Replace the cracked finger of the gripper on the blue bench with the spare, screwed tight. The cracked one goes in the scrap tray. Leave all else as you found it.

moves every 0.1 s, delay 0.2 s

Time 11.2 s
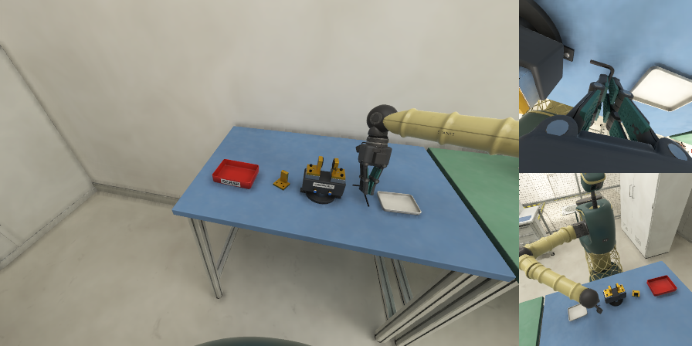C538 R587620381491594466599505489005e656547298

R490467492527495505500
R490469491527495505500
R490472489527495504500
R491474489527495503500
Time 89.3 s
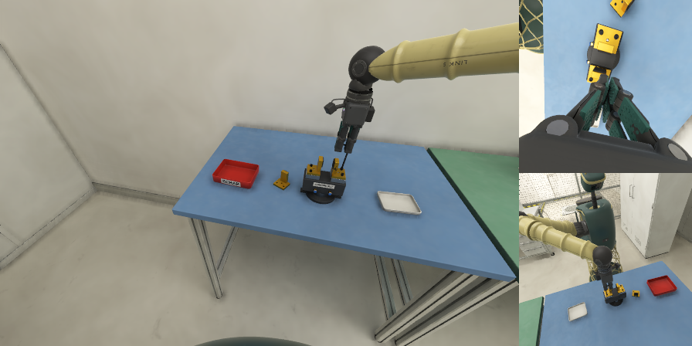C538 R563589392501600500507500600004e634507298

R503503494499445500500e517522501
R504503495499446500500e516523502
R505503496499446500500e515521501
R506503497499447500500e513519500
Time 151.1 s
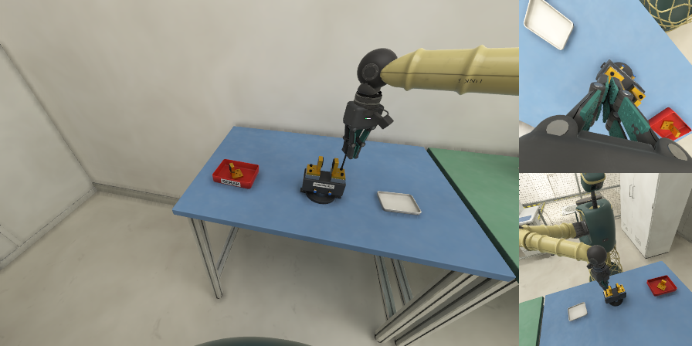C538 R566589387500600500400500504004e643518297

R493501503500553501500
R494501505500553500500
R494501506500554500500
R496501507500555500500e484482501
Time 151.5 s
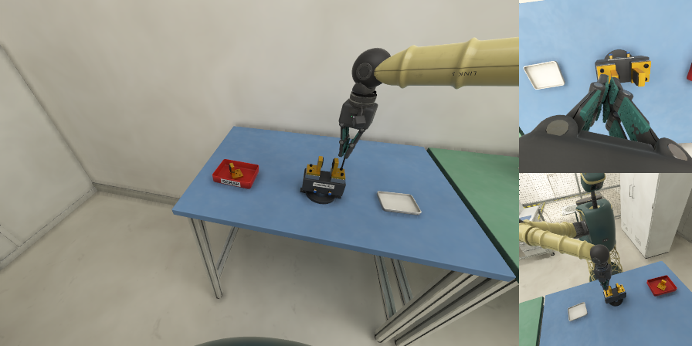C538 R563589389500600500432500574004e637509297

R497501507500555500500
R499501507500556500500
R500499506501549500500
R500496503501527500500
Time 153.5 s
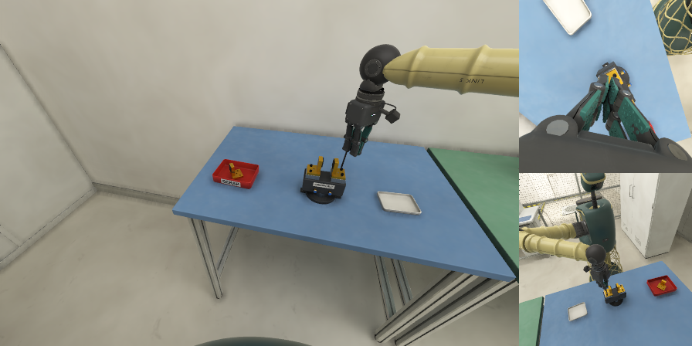C538 R568588388500600500423500436004e647524297

R501499506500449500500
R500500506500448499500
R500500507500449499500
R499500507500449500500
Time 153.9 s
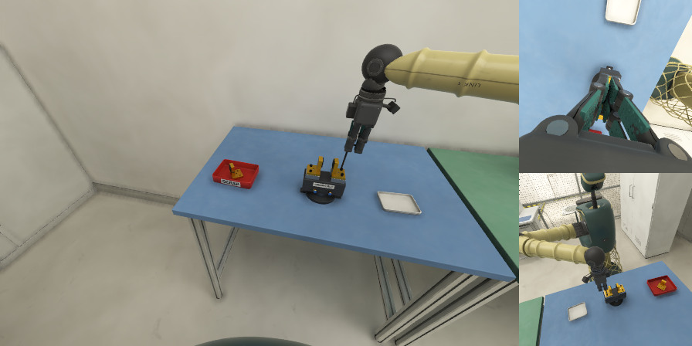C538 R570588391500600500489500401004e648529300

R497499506500449500500e500513508
R496500505500449500500
R495500506500449500500
R494500505500448500500
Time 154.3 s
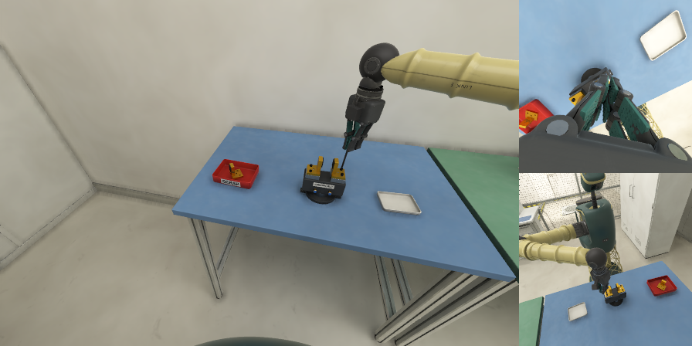C538 R569587394500600500561500421004e647534303

R492500503500447499500
R492500501500447499500
R492499500500446500500
R494501500500456500500e501511505
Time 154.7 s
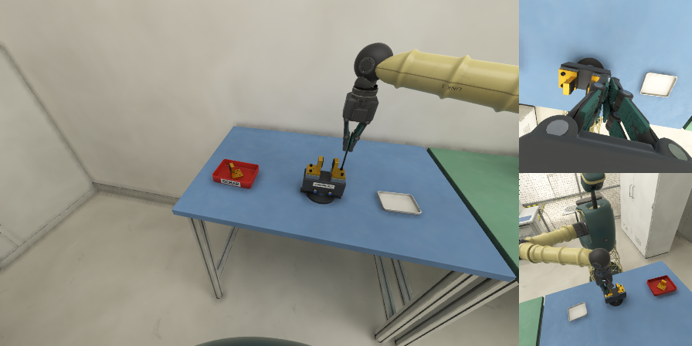C538 R566587395501600500599499488004e646537306

R497502500500476500500
R499503500500493500500
R500504499500504500500
R500504499500507500500
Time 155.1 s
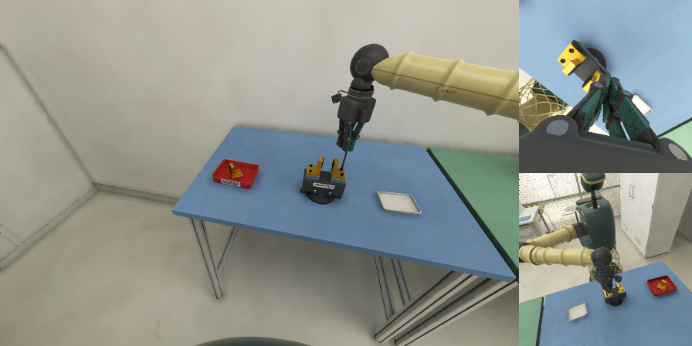C538 R564588395500600500596500529004e646540308

hold
hold
R503501500500522500500
R506501500500545500500
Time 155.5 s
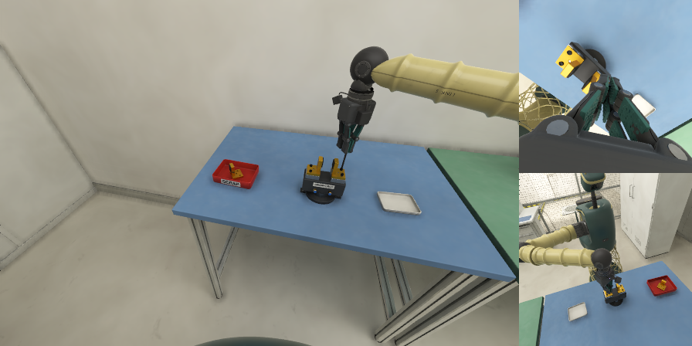C538 R565589395500600500597500524004e646540308

R507501499500553500500
R507501498500553500500
R506501496499553500500
R505501495500552500500e502493493
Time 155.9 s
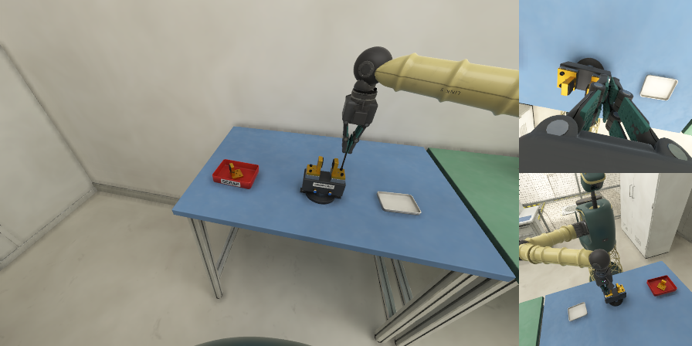C538 R568589395500600501588500453004e647537305

R504501494500551500500e502494494
R503501494500551500500e502493493
R501501493499550500500
R500501493499550500500
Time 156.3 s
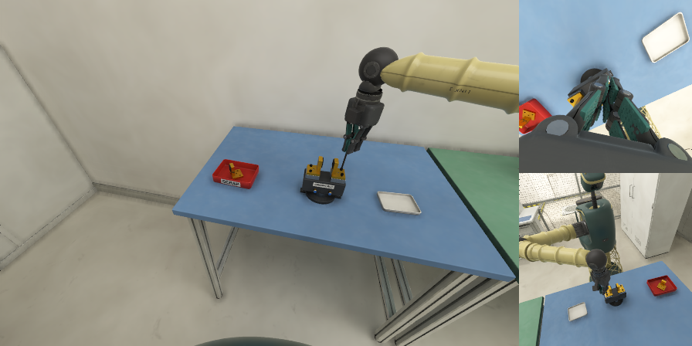C538 R570590393500600501530501405004e648533302

R498501493500551500500
R497501493500551500500
R496501494500551500500
R495501495499551500500e496490498
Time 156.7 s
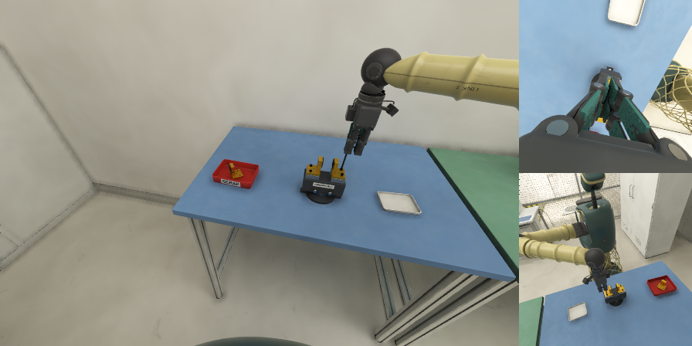C538 R569589390500600501456501410004e648528299

R494501496499551500500
R493501496500551500500
R492501498500551500500
R492501499500551500500
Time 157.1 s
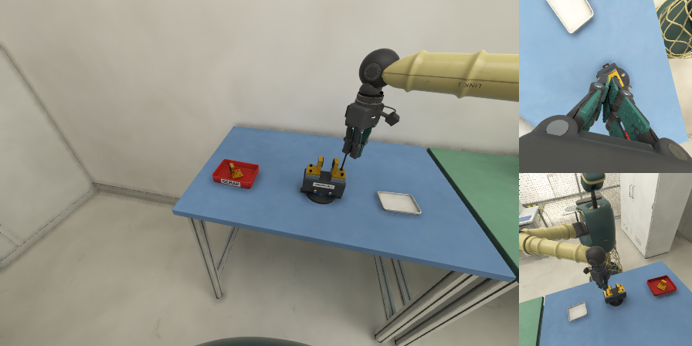C538 R567590388500600500406500466004e646523297

R492501501500552501500
R492501502500553501500e490486501
R493501503500553501500
R494501505500553500500
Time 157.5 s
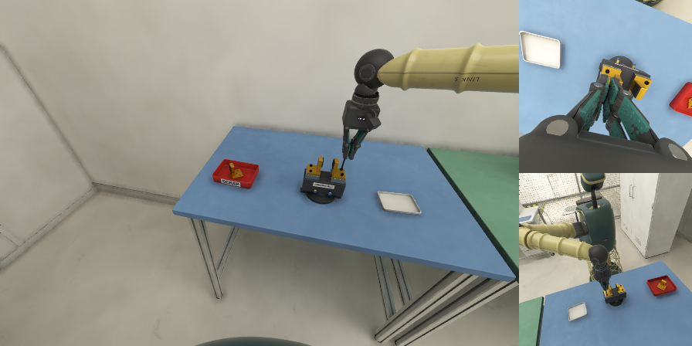C538 R564590388500600500409500542004e641515297

R494501506500554500500
R495501507500555500500
R497501507500555500500
R499501508501556501500e484482499
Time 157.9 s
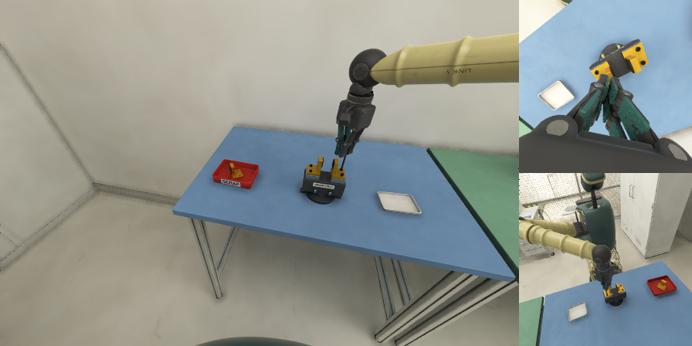C538 R562590390501600500468500595004e634507298

R500499507501549500500e486485499
R500496504500527500500e491490498
R500493500500500499500
R499493495500471499500
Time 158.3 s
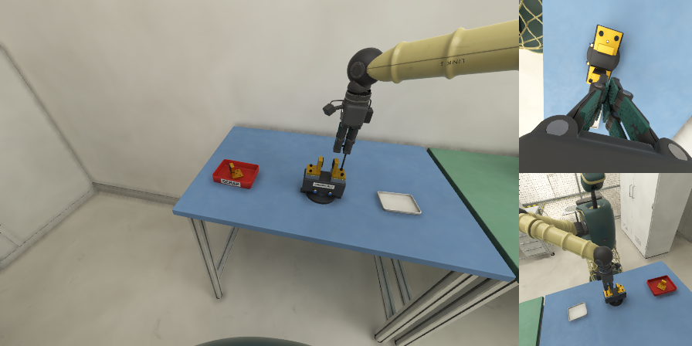C538 R562589393500600500532500595004e628500297

R500497493500452500500
R501501493500445500500
R502501493500444500500
R503499493500445500500
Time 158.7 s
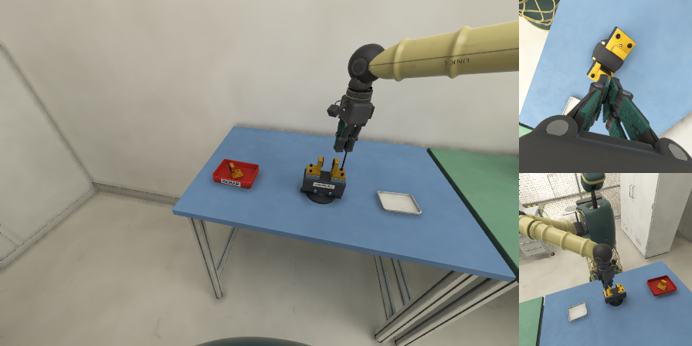C538 R562588390500600500473500596004e633506297

R505499494499447500500e517522501
R506500496499448500500e516522501
R506501497500448500500e513519501
R506500498500448500500e512518500
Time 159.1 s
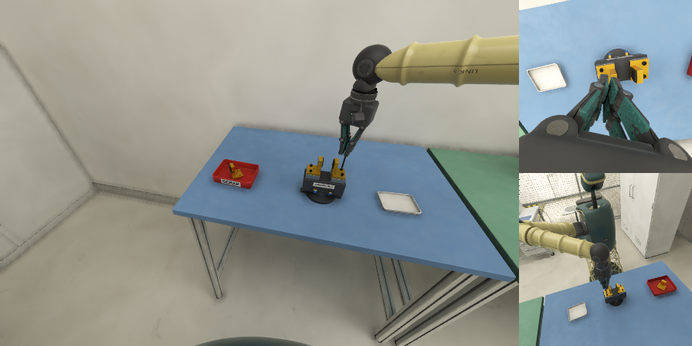C538 R564588388500600500412500547004e641515297

R506499499500449499500e510517501
R506501501500449499500
R506501503500449500500
R506500503499449500500
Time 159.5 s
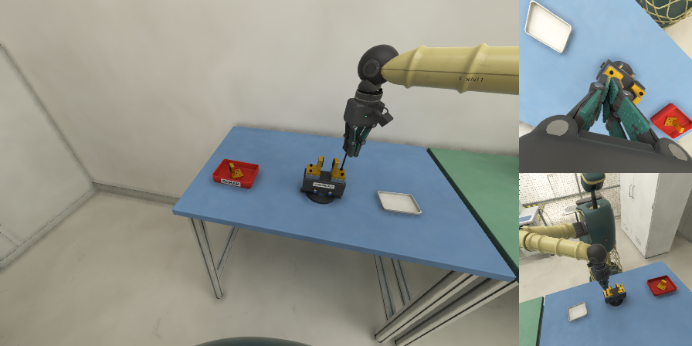C538 R567588388500600501404501472004e645522297

R505499504500449500500
R504500505500449500500
R502500506500449499500
R501500507500448499500
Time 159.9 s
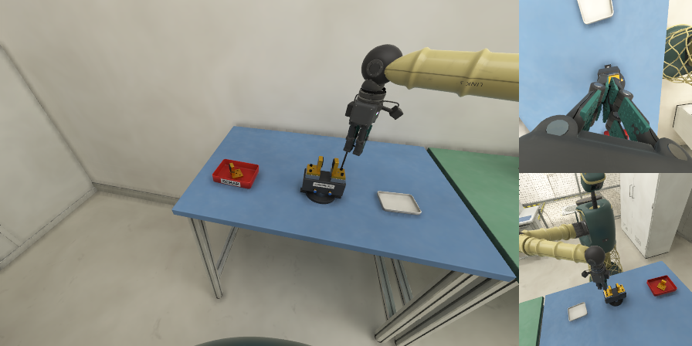C538 R569588389500600500451500413004e648528298

R500500507500449499500e501513508
R498500507500449500500e501515509
R497500507500449500500
R496500506500449500500
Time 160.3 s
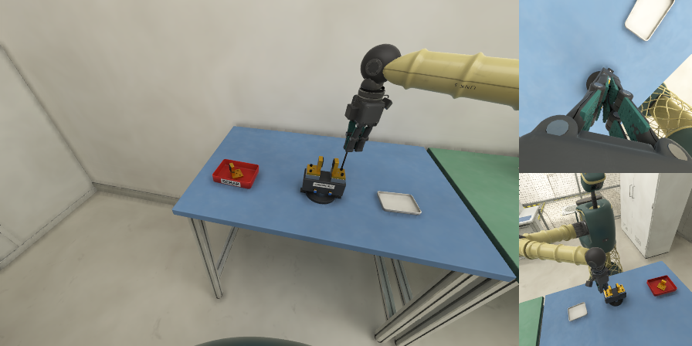C538 R570588392500600500525500403004e648533302

R495500505500448500500
R493499504500447499500
R493500503500447499500
R492499502500447500500
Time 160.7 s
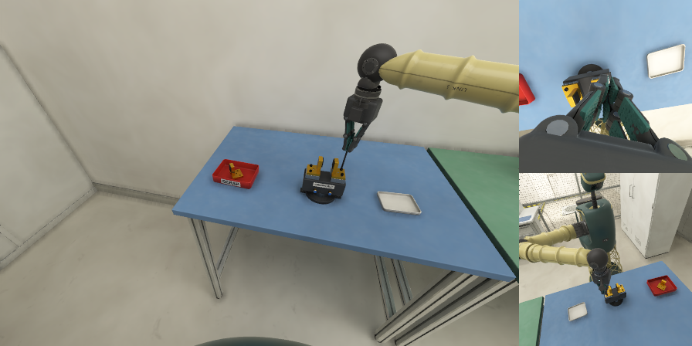C538 R568588395500600500586500449004e647537305

R493500501500447500500e499511507
R494500500500455500500e499510506
R496502499500474500500
R498503499
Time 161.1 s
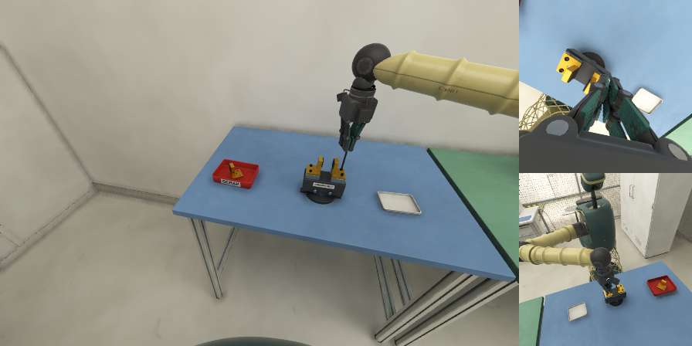C538 R565588395500600500598500522004e646540308

R500504500500503500500
R501504500500506500500
R500503500500504500500
hold
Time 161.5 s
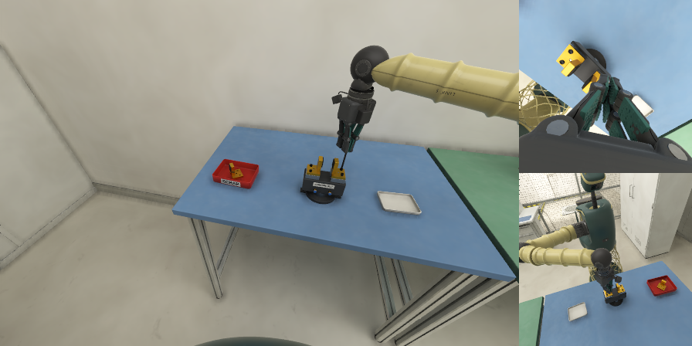C538 R565589395500600500597500525004e647541308

hold
R503501500499523500500
R506501500500545500500
R507501499500553500500
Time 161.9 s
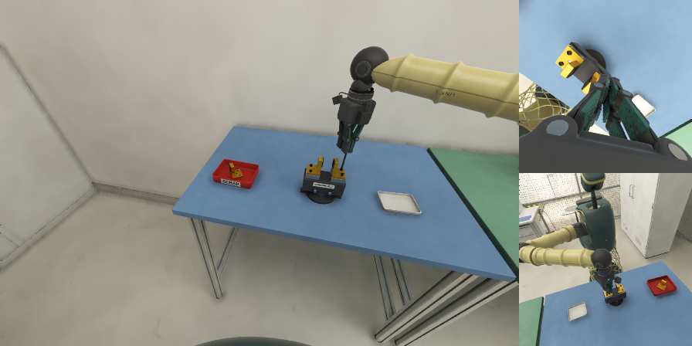C538 R565589396500600500599500511004e647540307

R507501498500553500500e502493494
R506501496499552500500e503495494
R505501495500551500500
R504501494500551500500
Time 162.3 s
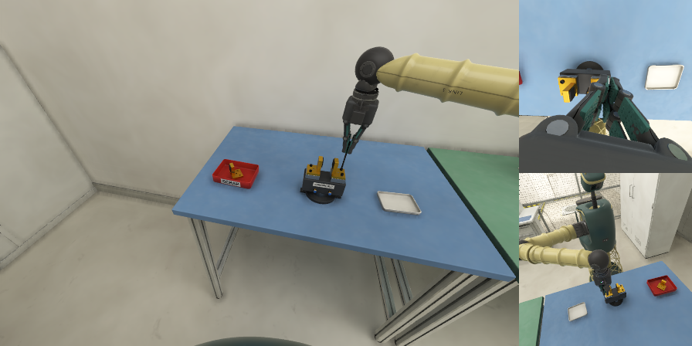C538 R568590395500600500578500437004e648537304

R503502493500551500500
R501502493499551500500
R500502493499551500500
R499502493499551500500e499492495
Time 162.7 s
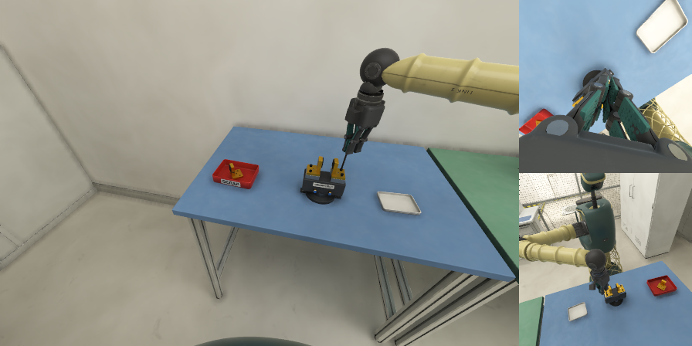C538 R570590392500600501512501401004e649533301

R497502493500551500500e499492496
R496502493500551500500e498490496
R495502494499550500500e496488497
R494502495499551500500e494487498
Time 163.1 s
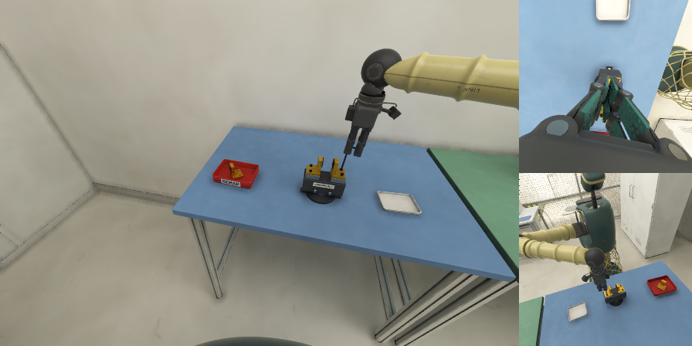C538 R569590389500600501440501420004e648529298

R493502497499551500500e493486499
R492502498500551500500e492486500
R492502499500550500500
R492502501500551500500
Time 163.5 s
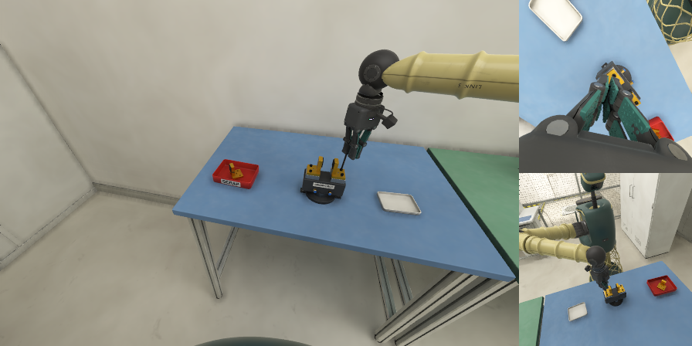C538 R566590387500600501401500484004e646523297

R492502502499550500500
R493502503499548500500
R494502503500543501500
R496502503500536501500
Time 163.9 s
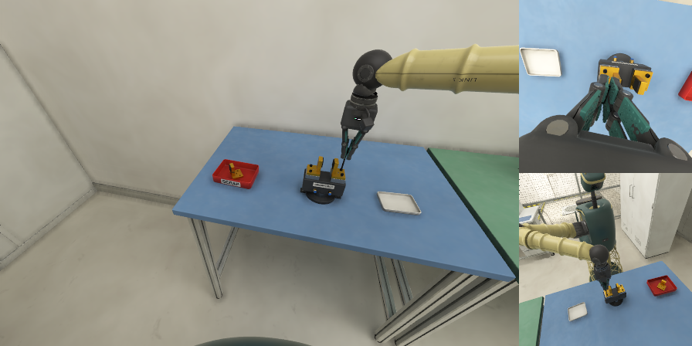C538 R564590388501600500417500555004e641515298

R497502504500532500500e492493502
R497502504500531500500
R497502504500531500500
R498502504500531500500
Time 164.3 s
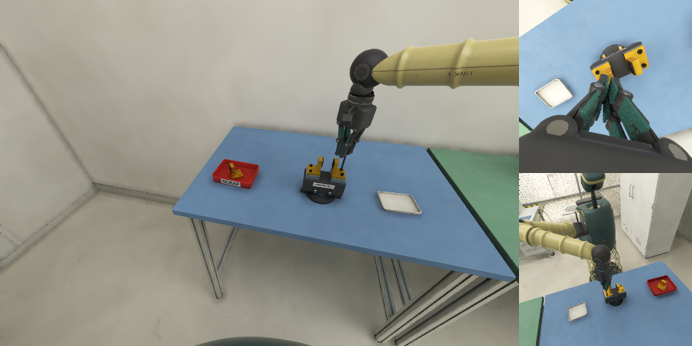C538 R562590389500600500454500589004e637510298

R498502505500531500500
R499503505500531500500
R499503505500531500500
R500503504499531500500
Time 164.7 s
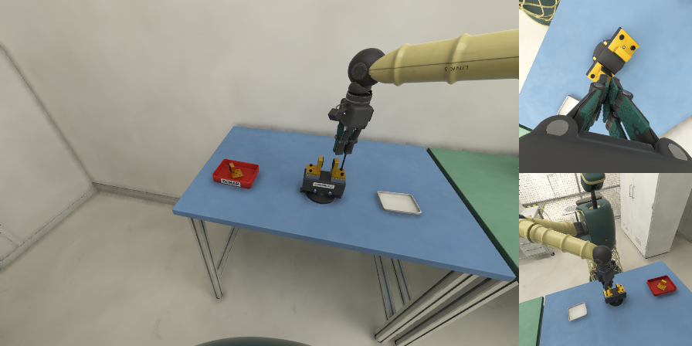C538 R562590391500600501498499600004e633506298

R500503505499532499500
R500503504499533499500e489489502
R501503504499527499500
R500503502499515500500
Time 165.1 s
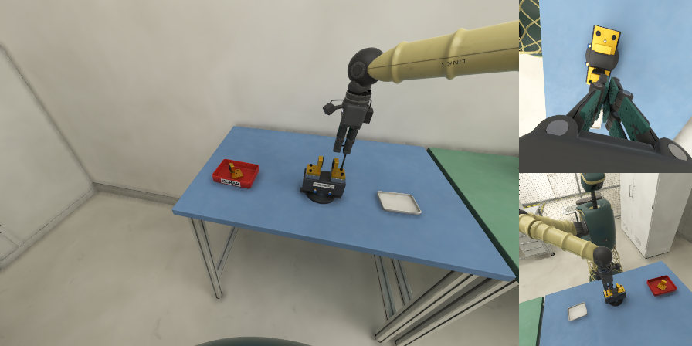C538 R562590393500600501542499591004e629501298

hold
hold
R499502499499491499500
R498500498499482499500
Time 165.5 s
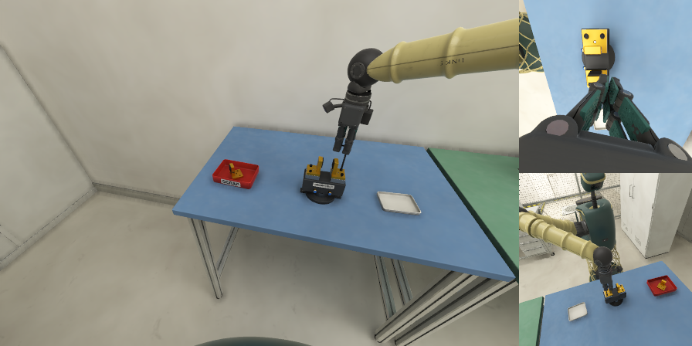C538 R562590394500600501552499586005e628500298

R498500499499486500500
hold
hold
hold
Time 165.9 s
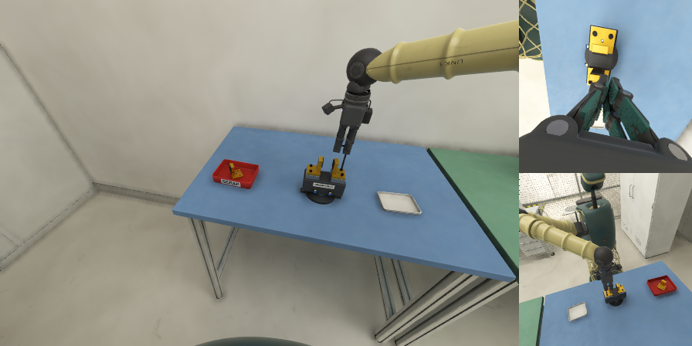C538 R562590393500600500536500593004e629502298

hold
R499491500
R499484499500496500500
R499487495500476500500
R498496491500456500500
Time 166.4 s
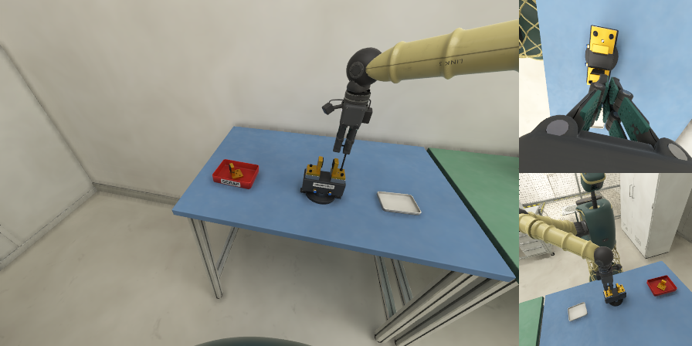C538 R562588393500600500535500594004e629501297

R500500490500447500500
R501500490500445500500e520523499
R502500490500445500500
R503500491499446500500
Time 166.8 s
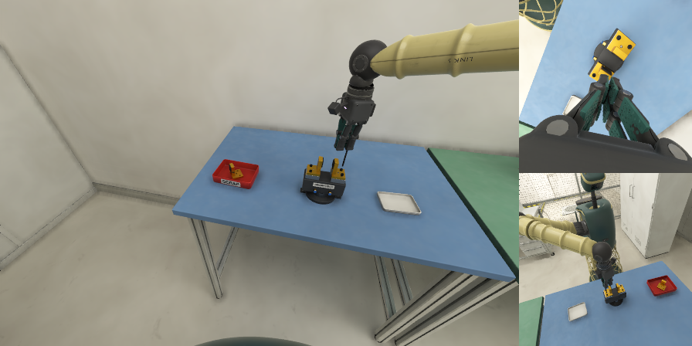C538 R562585389500600500472500596004e636508296

R504500493499447500500
R505500494500447500500
R506500495500447500500
R507500496500448499500
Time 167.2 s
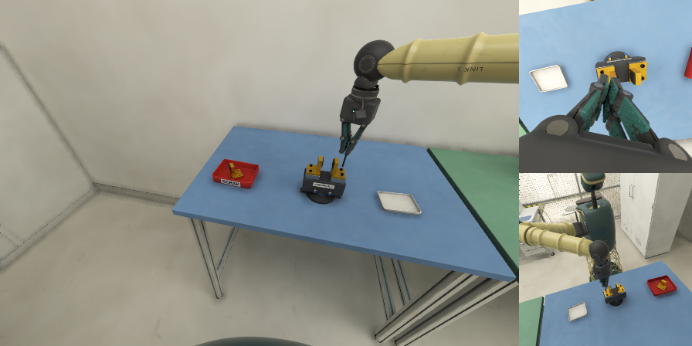C538 R563585386500600500411500546004e643516295

R506500498500449500500e511518501
R505500499499449500500e510519502
R506500500500449500500
R504500502500449500500
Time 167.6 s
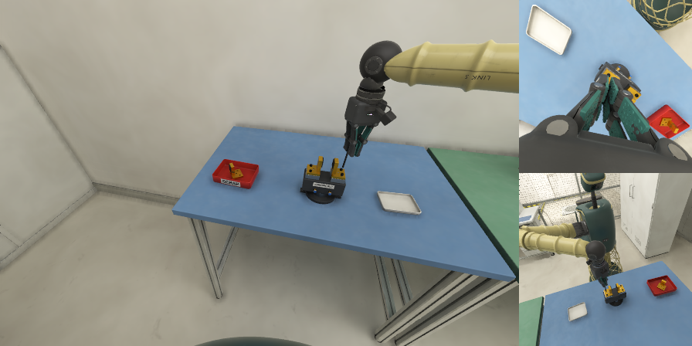C538 R566585384500600500405500470004e648524296

R503500503500449499500
R502500504500450499500
R501500504500450500500
R501499504500449500500e503513506
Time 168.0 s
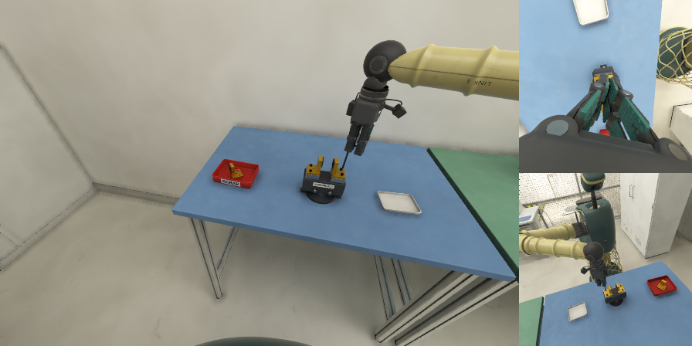C538 R568585385500600500452500412004e649529297

R499500504500449500500e502515508
R497501505500449500500
R495501504500448499500
R494499503500447499500
